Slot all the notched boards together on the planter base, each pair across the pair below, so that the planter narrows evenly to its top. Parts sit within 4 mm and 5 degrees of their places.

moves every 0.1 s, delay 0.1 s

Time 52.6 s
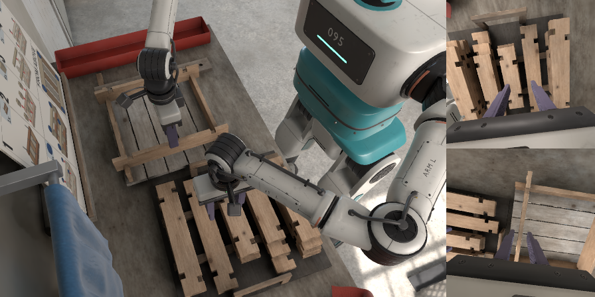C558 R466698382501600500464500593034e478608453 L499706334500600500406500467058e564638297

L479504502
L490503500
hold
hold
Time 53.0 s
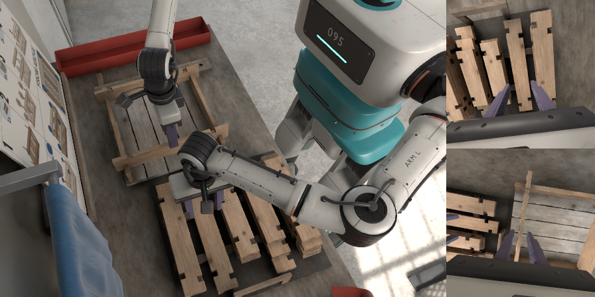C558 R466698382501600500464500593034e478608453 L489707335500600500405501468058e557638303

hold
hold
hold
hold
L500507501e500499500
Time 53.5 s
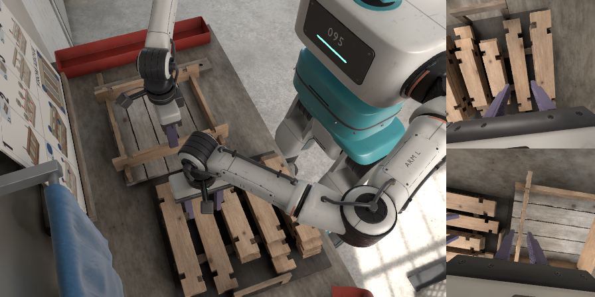C558 R466698382501600500464500593034e478608453 L489707335500600500405500468058e557638303

L500514501
L499517500
L500519500
L500520500
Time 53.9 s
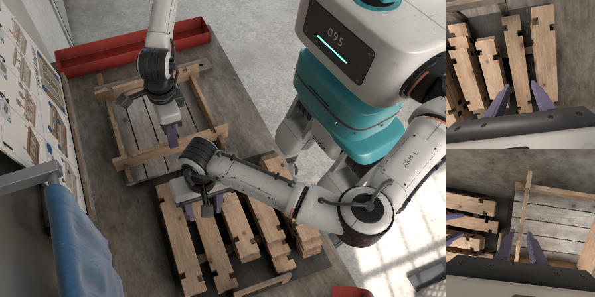C558 R466699382501600500464500593034e478608453 L489713336500600500405500468058e557640304

L500520500
L500517500
L500513500
L500507500
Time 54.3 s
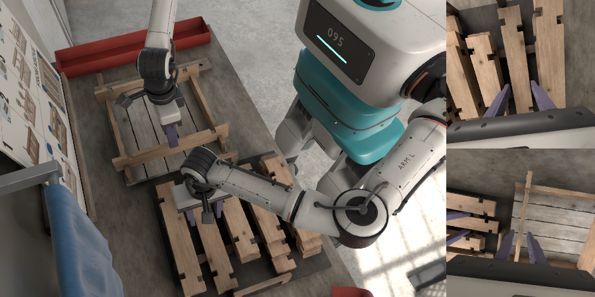C558 R466698382501600500464500593034e478608453 L489721336500600500405500468058e557644305

hold
hold
hold
L500500500499499500460
L500500500499499500460
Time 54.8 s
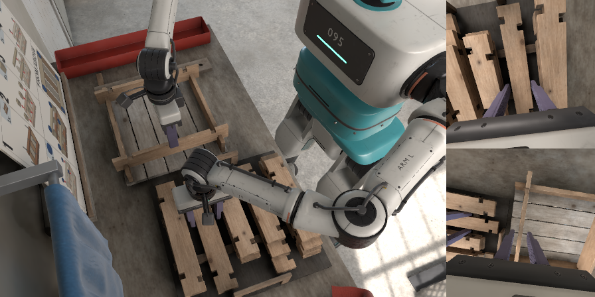C558 R466698382501600500464500593034e478608453 L489722336500600500405500468058e557645305

L500500500500500500460
L500500500501500500460
L500498500500500500490
R502499500499500499500 L500489500500500500490
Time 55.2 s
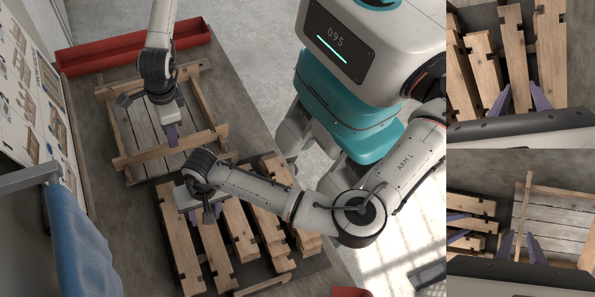C558 R466698382501600500464500593034e478608453 L489722336500600500406500467050e557645305

R505497499497500499500 L500477500500500500490
R507495499494501498500 L500464500
R508495499493501497500 L500457501500502501500e500477496
R510494498492500497500 L502462507499510504500
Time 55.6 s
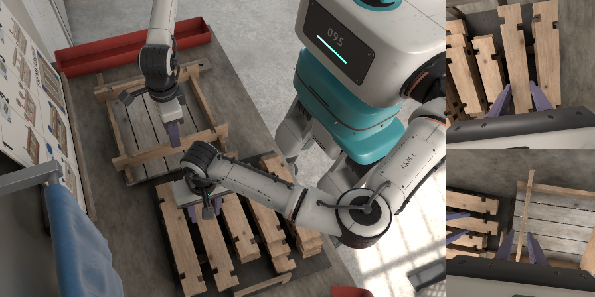C558 R468697382503600494465507593034e477608458 L489711336499600500405499467049e557638303

R512493497491500497500 L504472512498518508500
R513492497489501496500 L505482516498523511500
R514491497488501495500 L504490519499525512500
R515490497488501495500e501502527 L504493521500526512500
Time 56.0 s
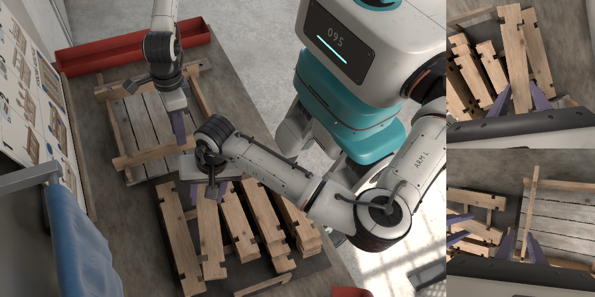C558 R473694381507598482466520592034e477608465 L490700340488599499401488490049e561635300

R516490497487500495500 L505493521502526512500
R516490497487500495500 L506493521503526513500
R516490497487501495500 L507493522504526512500
R516489497487501495500 L507493523506526511500e520505489
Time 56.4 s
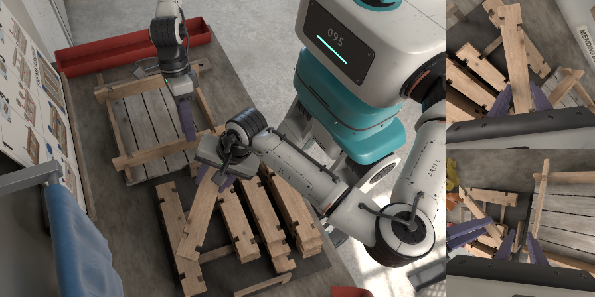C558 R479690380514592463468539586034e477610477 L492697349470595509409469528049e569636294

R515489497488500495500 L507493524507526511500
R514490497488500496500 L508492524508525511500
R513491497489501496500 L509492524509526510500
R512492498491500496500 L509491524510526509500
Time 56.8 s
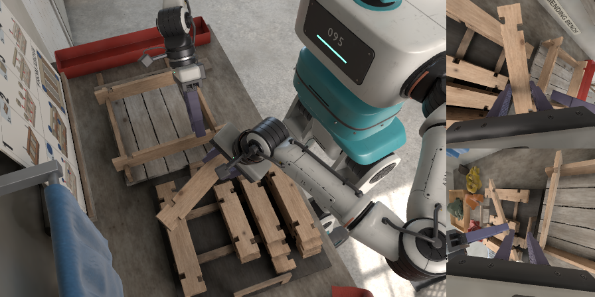C558 R487685378519581445473559576034e479616490 L496693361462586534437449558049e579641289

R509493499492500497500 L510492523510525508500
R508494499493500497500 L510493521510523506500
R507495499494500498500 L509493518509521505500
R504497499496500499500 L506495514507515504500
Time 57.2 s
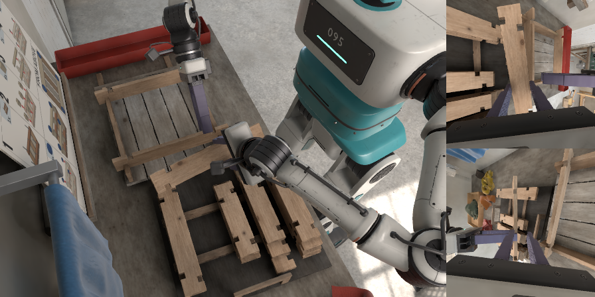C558 R490682378522574437476567570034e480618494 L500691370469577556463436567049e582646288

R503498499498500499500 L504497509505510502500
R502499500499500499500 L503498504502505501500
hold
hold
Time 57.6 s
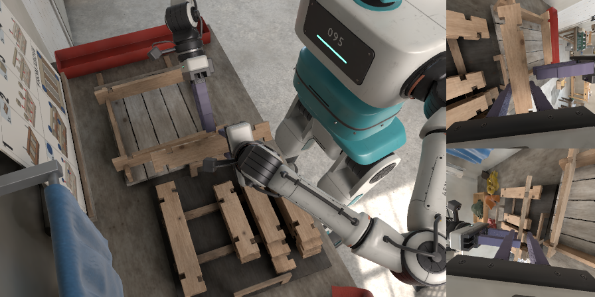C558 R492681377523571433477571567034e481620496 L502689374477571567477429567049e581649289

hold
hold
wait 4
R502505495
R504510489
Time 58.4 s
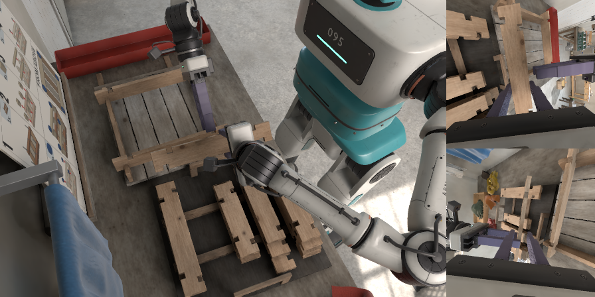C558 R492681377523571433477571567034e481620496 L502689374477571566477430567049e581649289

R505514486
R505515485499501500500
R505514488
R503509491499500500465
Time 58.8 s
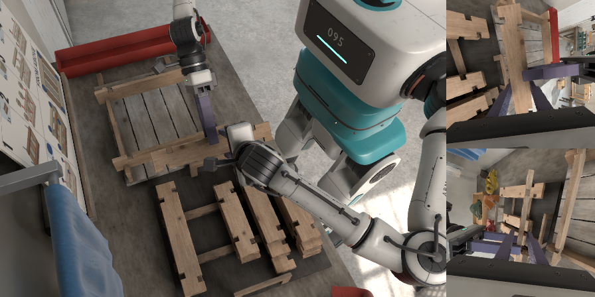C558 R494687371523571433477571567034e478620490 L502689374477571566477430567049e581649289

R501504496
R501501499500500500500
hold
R500500500
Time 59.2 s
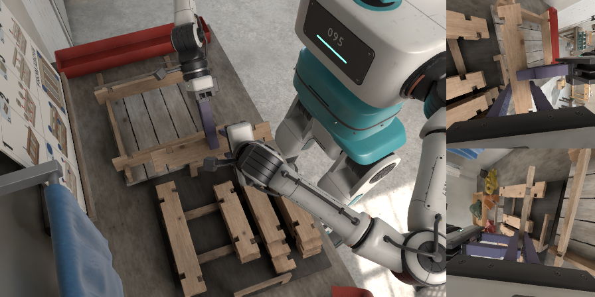C558 R495689370523570433477571566011e477621487 L502689374477571567477430567049e581649289

hold
L499500500500500500523
hold
hold
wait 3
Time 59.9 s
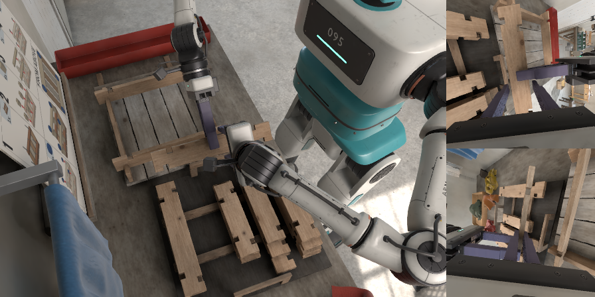C558 R495689370523570433477571566011e477621487 L502689374477571567477429567072e581649290

L501499499
L503495495
R499500500 L504490489500499500486
R494501503503496501500 L506487483498496499500e513487492
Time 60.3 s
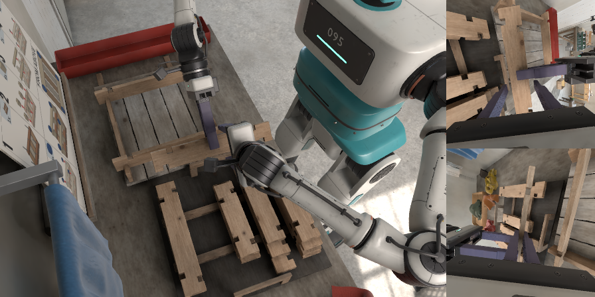C558 R495689370523570433477571566011e477621487 L502687372477571566477430567072e582649289

R488501507506491503500 L508489479496491498500
R480502511508485504500 L509497479493484496500
R474503515510480506500 L509506482491478494500
R470503518512477507500 L508511483490476493500
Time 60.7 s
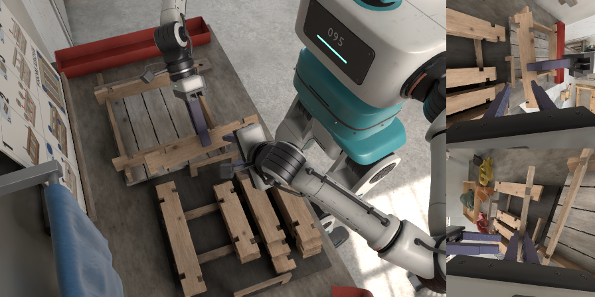C558 R488690373530577444462563568011e477622485 L506685364468577555462436567058e589643286

R468502519512477509500 L509511482490475492500
R466502518511476511500e497488470 L510511482491475491500
R464502518510476513500e498487469 L511511482492475490500
R463502518510476513500e499492471 L512511483493475489500
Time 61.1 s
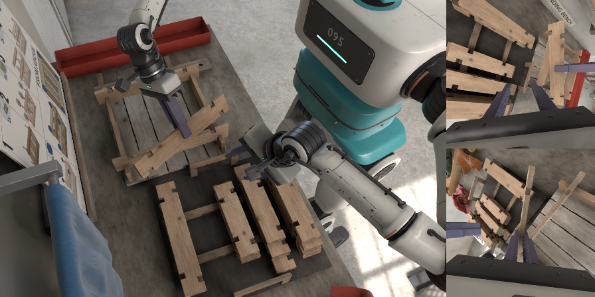C558 R474691381534589470432545557011e475620473 L510689356462587531432451554058e591638284

R462502519508475514500e500494477 L513511483493475488500
R461502518506475514500 L513510483494475488500
R459502518505474513500 L513510484496475488500
R459502518503473512500 L514510484497474487500
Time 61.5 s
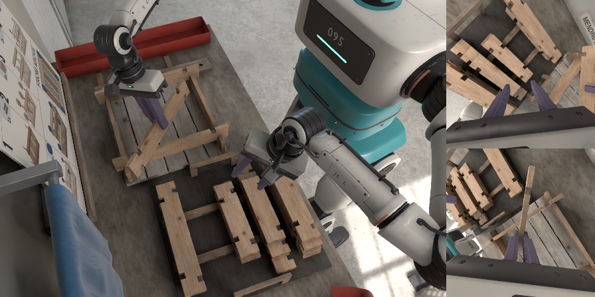C558 R458692389523597491408525531011e474618463 L515694349471595509409469527058e585635286

R458502517502473511500 L514510485498475487500
R458501517501473510500 L514509487499475487500e492495502
R460501516500474509500 L515509487501476488500e496498502
R464501513499476508500 L513509488501478489500e499502500
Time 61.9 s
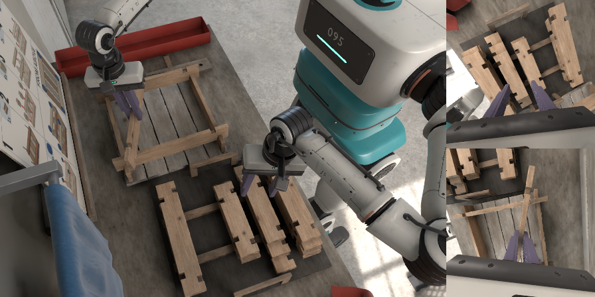C558 R440693397510600500401510491011e474618459 L521698342488599499401488491058e581634287

R469501511498479507500 L511509491502482491500
R479504507499486505500 L507511495501488494500
R488506504499492503500 L503512498501494497500
R495505502 L501509499
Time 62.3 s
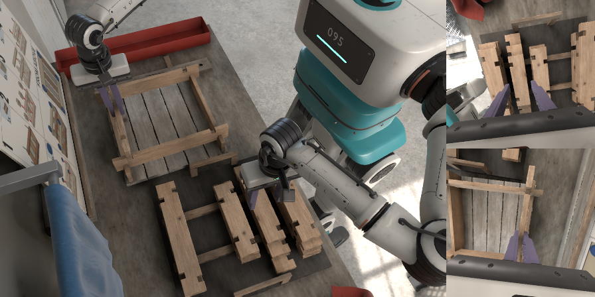C558 R428694401501600500406501465011e474620459 L526703339500600500405500468058e581635287

hold
R500499500500500501500
hold
hold
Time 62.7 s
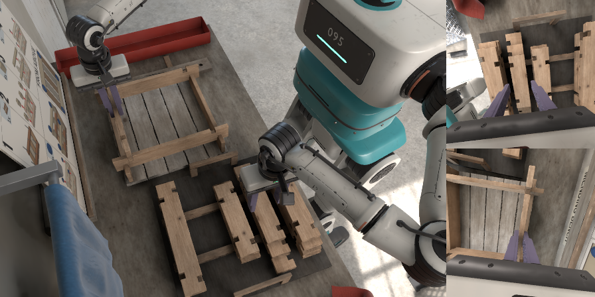C558 R427695401500600500407500464011e474620460 L526704339500600500406500467058e581636287

R500500500
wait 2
R500502500 L500507500
R499506500501500500500 L501514500499500500500
R499509500 L501518500
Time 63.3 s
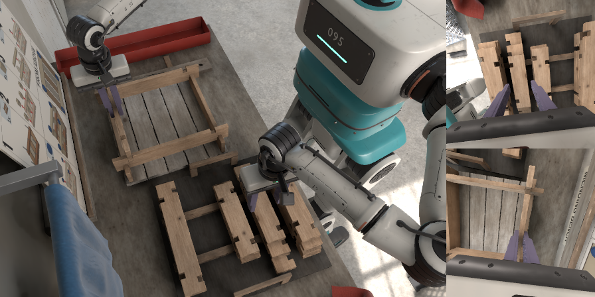C558 R427695401500600500407500464011e474621459 L526706339500600500406500467058e581638288

R500511500 L500519500
R501512500 L500520501
R501512500 L500519500
R500511500 L500517500
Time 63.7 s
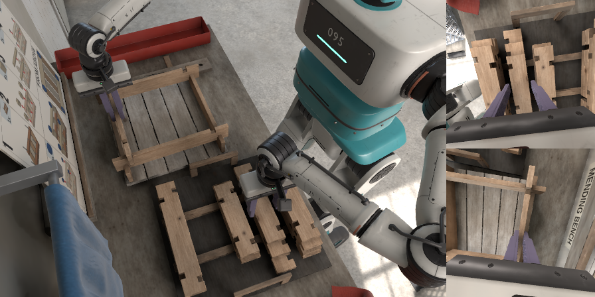C558 R427700401500600501407500464011e474622459 L526714339500600500406500467058e581641288

R500510500 L500513500
R500506500 L500507500
L500502500
hold
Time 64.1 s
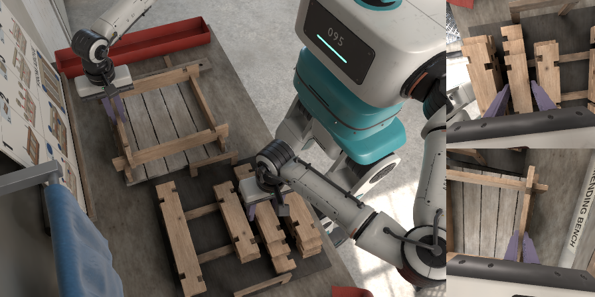C558 R427703401500600500407500464011e474624459 L526719339500600499406500467058e581644288

hold
R500503500500501500523 L500500500500500500460
L500500500500500500460
L499500500500500500460
L499500500500500500460
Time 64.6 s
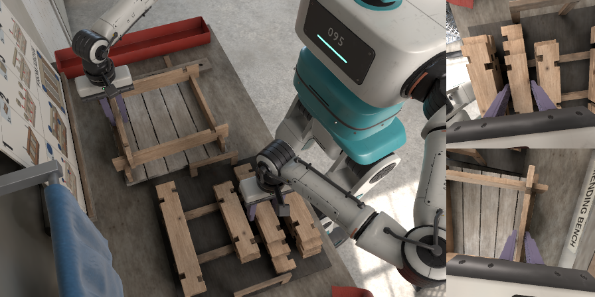C558 R427704401500600501407500464032e474624459 L526719339500600499406500467050e581644288

L500500500500500500490
L500500500500500500490
R500498500 L500495500500500500490
R500496500 L500486500
R500494500 L493479498
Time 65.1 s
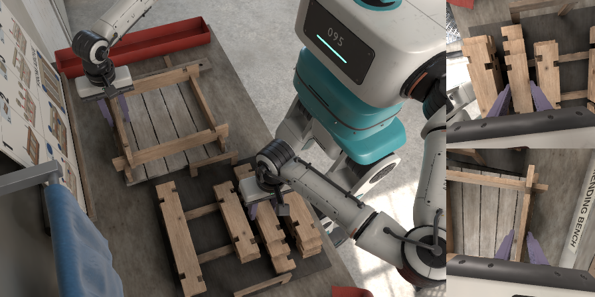C558 R427704401500600501407500464034e474624459 L526718339500600500405500467050e581643288

R500493500 L481477494
R500492500 L467483490e481487507
R500491500 L455492485
R500490500 L448498483
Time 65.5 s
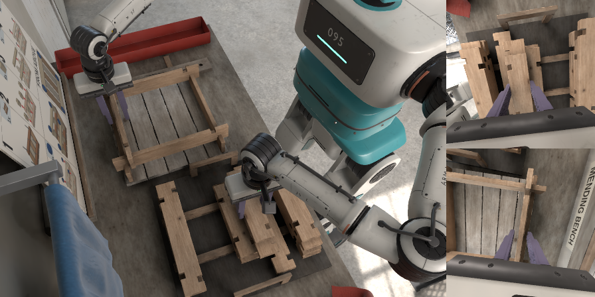C558 R427700401500600500407500464034e474623459 L515710335501600500405500467050e576639290

R500490500 L445499482
R500491501 L453505485
R500491501 L466513489
R500491500 L480521493
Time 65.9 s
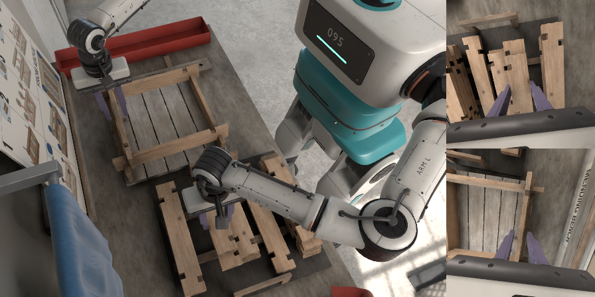C558 R427696401500600500407500464034e474621460 L494711329501600500406501467050e564639298

R500492499 L492525497
R500494500 L498523499
R500495500 L500517500
R500497500 L500510500500500500510
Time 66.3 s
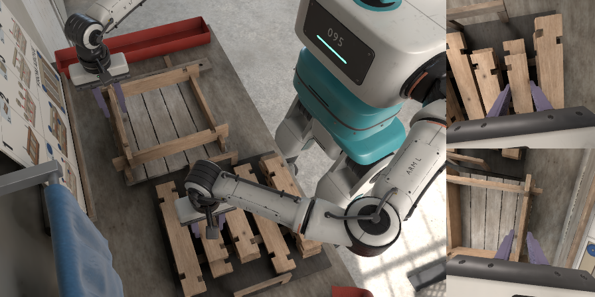C558 R427693401500600500407500464034e474620459 L491722327500600499406500467050e560645301

L501504500500500500504
R500500500
R500500500
hold
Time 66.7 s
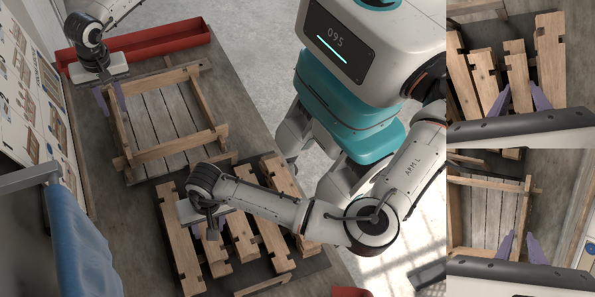C558 R427692401500600500407500464034e474619459 L491722327500600499405500467050e561645301

hold
L500494500
L500482501e499487498
L500467501
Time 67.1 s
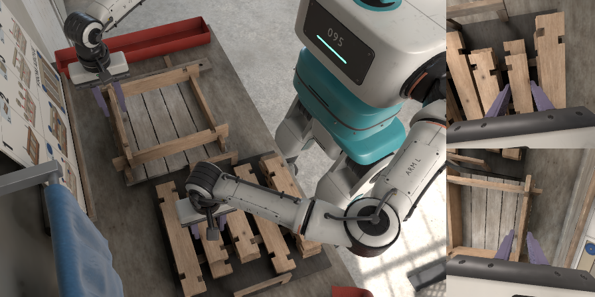C558 R427692401500600501407500464034e474619459 L491719328500600500406500467054e561643301

L500456500
L513460505500500500509
L536476513
L553491518
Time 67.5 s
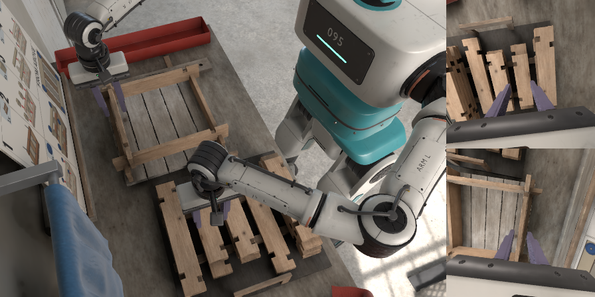C558 R427692401500600500407500464034e474619459 L495704329499600499405499467054e562636298

L560498520e532498480
L562500521
L562501522
L559501521
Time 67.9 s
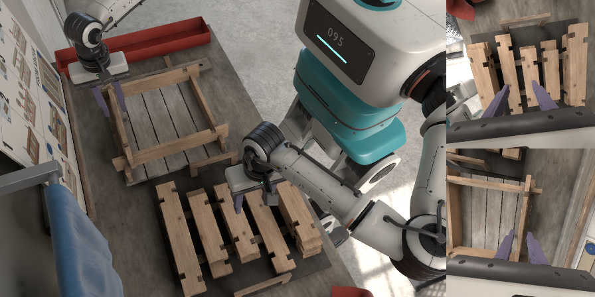C558 R427692401500600500407500464034e474619459 L524703339498600499405498467063e579636288

L553501519
L542502515
L528504510
L515505505
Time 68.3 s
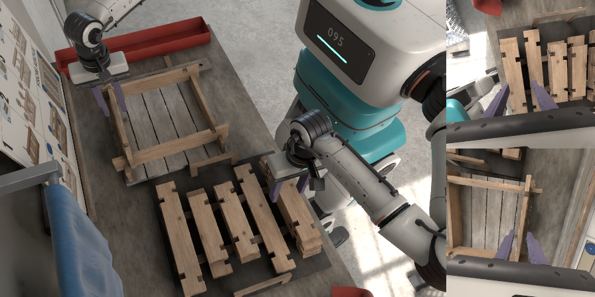C558 R427692401500600500407500464034e474619459 L541703345499600499405498467063e586637286

L506503502
hold
hold
hold
hold
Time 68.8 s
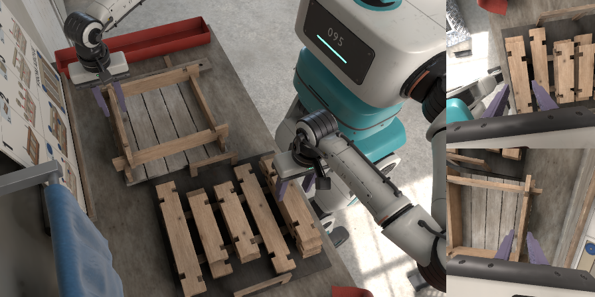C558 R427692401500600500407500464034e474619459 L543704346500600499405500467063e587637285

L500507500e500500500
L500513500501501499500
L500514500
L500512500
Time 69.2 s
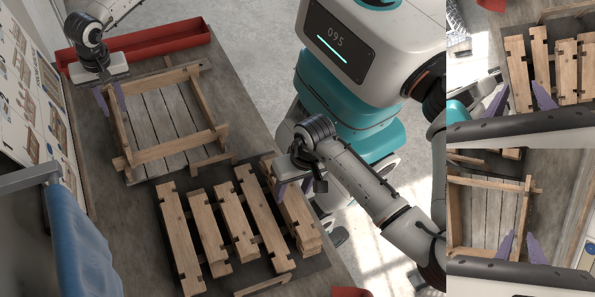C558 R427692401500600500407500464034e474619459 L543708346501600500405501468063e587638285

L500507500
hold
hold
L500500500500500501460
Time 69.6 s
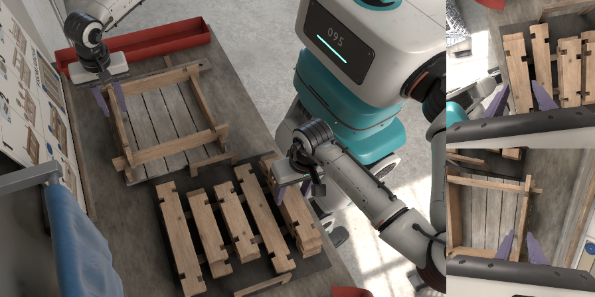C558 R427692401500600500407500464034e474619459 L544710346501600500405501468063e588640285

L500500500500500500460
L500500500500500500460
hold
L500500500500500500460
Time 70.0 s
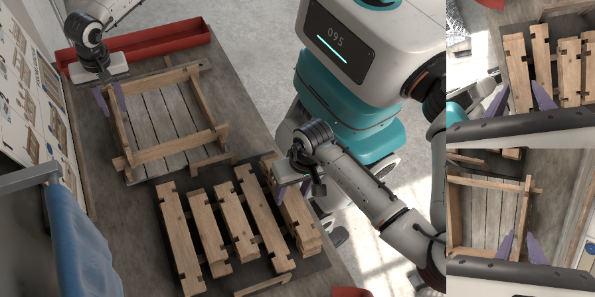C558 R427692401500600500407500464034e474619459 L543710346500600500405500468051e588640285

L500500500500500500490
L499499500500500500490
L495493499500500500490
L489488496
L476491492
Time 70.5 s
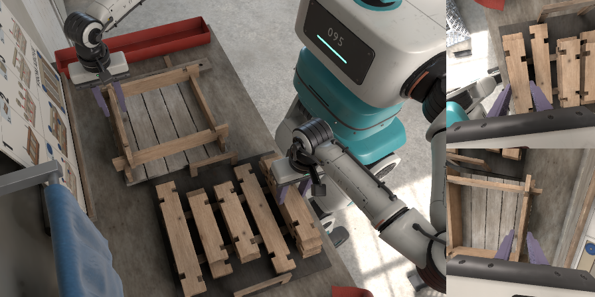C558 R427692401500600501407500464034e474619459 L543709346500600500405500468049e587639285

L463496487
L454499484
L450500483
L450500483e477497510
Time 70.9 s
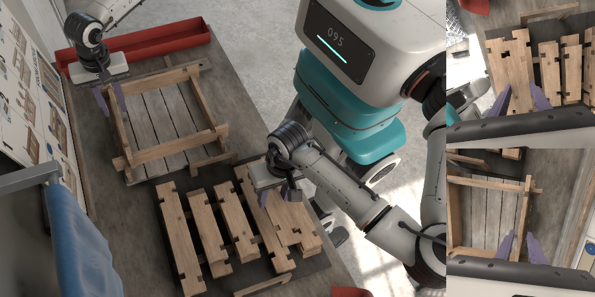C558 R427692401500600501407500464034e474619459 L528707341501600500405501468049e581638288

L454501484e479497510
L469509489e484502509
L484516494
L494516498
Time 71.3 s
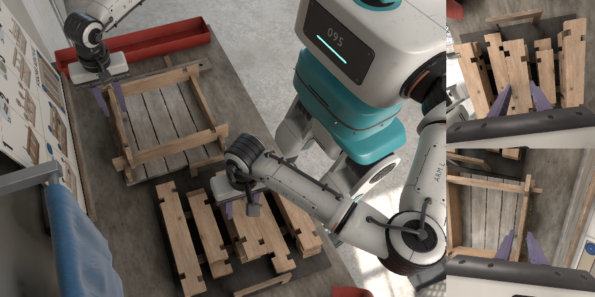C558 R427692401500600501407500464034e474619459 L510709334502600501405502468049e571638292

L498512499500500501513
L500506500
hold
hold
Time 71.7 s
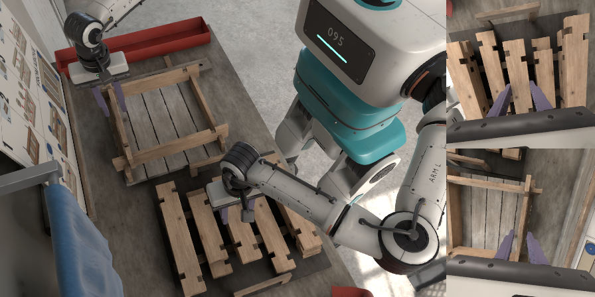C558 R427692401500600500407500464034e474619459 L508713334500600500405500468049e571640293

hold
hold
L500498500
L500490500
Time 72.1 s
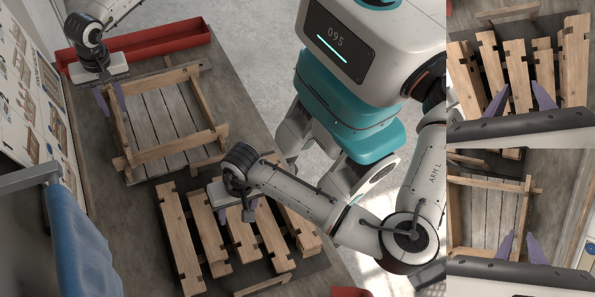C558 R427692401500600500407500464034e474619459 L508714334500600500405500468062e571640293

L502482502500499500492
L513482512
L525488521
L530494525
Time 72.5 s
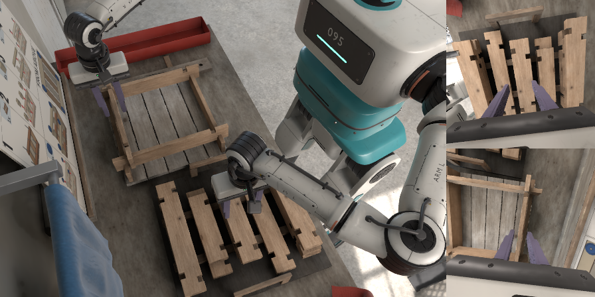C558 R427692401500600500407500464034e474619459 L514707339500600500405500467054e573638292

L528498524
L520502518e501498499
L512504511e500500500
L506502505e500501500
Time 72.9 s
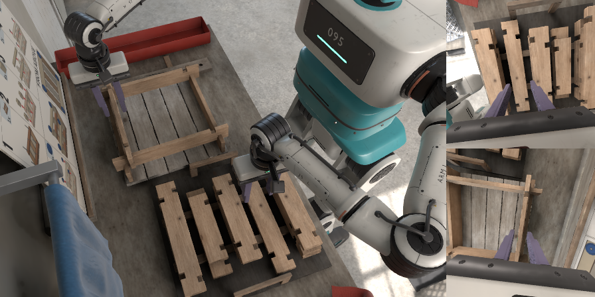C558 R427692401500600500407500464034e474619459 L522707346500600500405500467054e574638291

hold
hold
hold
hold
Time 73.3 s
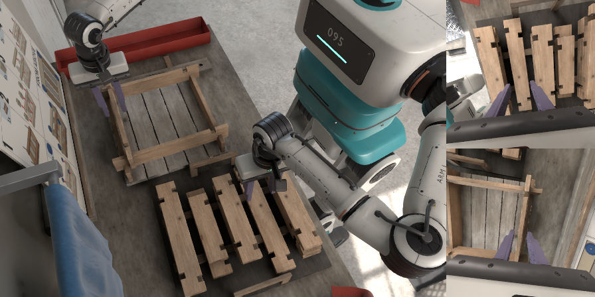C558 R427692401500600501407500464034e474619459 L523707347500600500405500467054e574638291

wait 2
L500507499
L499515499
L499519499
L500519500
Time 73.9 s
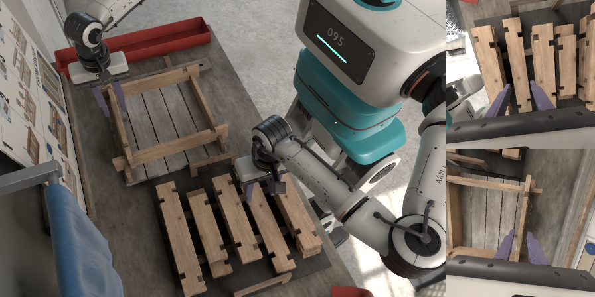C558 R427692401500600500407500464034e474619459 L523710347500600500405500467054e574640291

L500520500
L500520500
L500517500
L500513500
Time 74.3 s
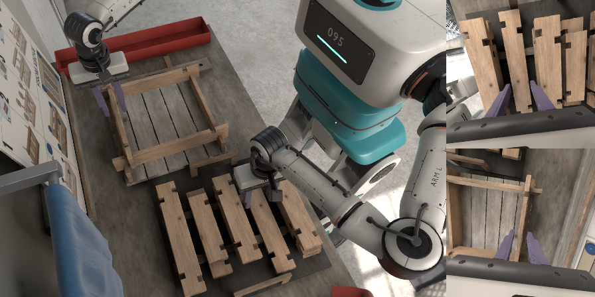C558 R427692401500600500407500464034e474619459 L523719347500600500405501467054e574644292

L500507500
hold
hold
L501500500500500500460
L500500500500500500460
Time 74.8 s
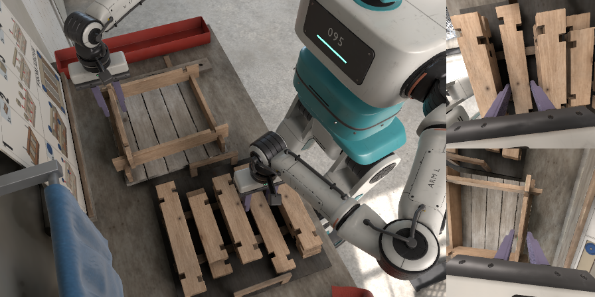C558 R427692401500600500407500464034e474619459 L523723347500600500405500467054e574646292

L500500500500500500460
L500500500500500500460
R501500500 L500498500500500500490
R506499499501504498500 L500489500500500500490
